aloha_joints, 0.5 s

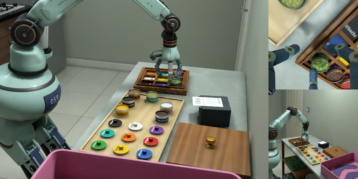R joints -21 41 83 -3 48 -83, 532 207 884, 2 1 -100, -27 96 1, 61, tips 0 -39 146, 33 19 146, -33 20 146. Torso joints 271. Base. Camera 765 -1198 1484, -25 87 -42, 96 27 0
[-0.358, 0.717, 1.441, -0.061, 0.833, -1.452, 0.43, 0.000, -0.039, 0.146, 0.033, 0.019, 0.146, -0.033, 0.020, 0.146, 0.271, 0.000, 0.000, 0.000]

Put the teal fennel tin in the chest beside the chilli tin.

[-0.224, 0.577, 1.725, -0.048, 0.692, -1.486, 0.44, 0.000, -0.039, 0.146, 0.034, 0.019, 0.146, -0.034, 0.020, 0.146, 0.271, 0.000, 0.000, 0.000]
